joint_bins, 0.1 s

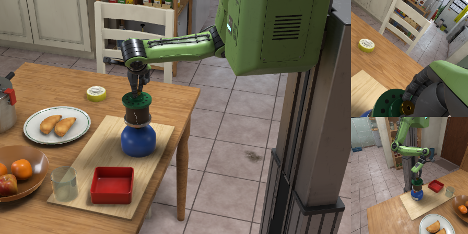R joints -12 36 110 -109 112, 311 -434 248, 3 -1 -100, -30 -95 0, 22, tips 15 28 124, 24 65 125, 7 65 125, -10 40 66. Torso joints 940. Base. Camera 411 947 1086, -14 -82 -56, -99 16 1

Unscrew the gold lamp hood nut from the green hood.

113 137 136 153 106 16 128 127 129 128 128 128 128 128 128 128 128 128 128 128 128 128
